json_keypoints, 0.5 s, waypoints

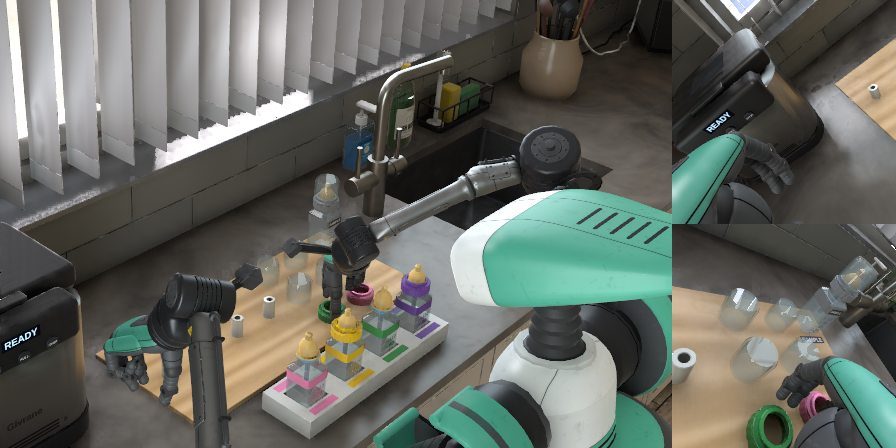R 548 -183 38, 1 0 -100, 70 -71 1, 57, tips 15 11 124, 23 82 125, 7 83 125, -10 41 66, -21 39 59. L 428 336 223, -1 0 -100, -100 -1 1, 34, tips 15 -22 124, 23 -71 125, 6 -71 125, -10 -40 66, -22 -39 59. Base. Camera -411 1057 1131, 53 -68 -51, -76 -64 7
{"right": {"points": [546.0, -182.5, 158.3, 520.8, -155.9, 37.8, 574.7, -210.3, 38.8], "thumb": [15.1, 10.7, 124.4], "index": [23.4, 82.0, 125.2], "middle": [6.6, 82.6, 125.4], "ring": [-9.8, 40.6, 65.8], "little": [-21.5, 38.8, 59.5]}, "left": {"points": [428.4, 335.7, 343.0, 400.6, 335.2, 223.2, 454.5, 335.9, 222.8], "thumb": [14.5, -22.1, 124.3], "index": [23.3, -71.3, 125.3], "middle": [6.1, -70.8, 125.2], "ring": [-9.9, -40.3, 66.0], "little": [-21.5, -39.5, 59.2]}, "base": [0.0, 0.0, 0.000]}

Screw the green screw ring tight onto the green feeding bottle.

{"right": {"points": [546.3, -182.4, 147.0, 527.3, -161.9, 26.6, 569.1, -204.0, 27.4], "thumb": [15.3, 19.1, 124.4], "index": [23.4, 71.7, 125.3], "middle": [6.5, 72.2, 125.4], "ring": [-9.9, 40.8, 65.5], "little": [-21.3, 38.8, 59.5]}, "left": {"points": [428.5, 336.0, 342.9, 400.6, 335.5, 223.2, 454.5, 336.2, 222.7], "thumb": [14.7, -21.5, 124.4], "index": [23.3, -71.2, 125.3], "middle": [6.0, -71.2, 125.2], "ring": [-9.9, -40.4, 66.1], "little": [-21.3, -39.5, 59.2]}, "base": [0.0, 0.1, 0.000]}
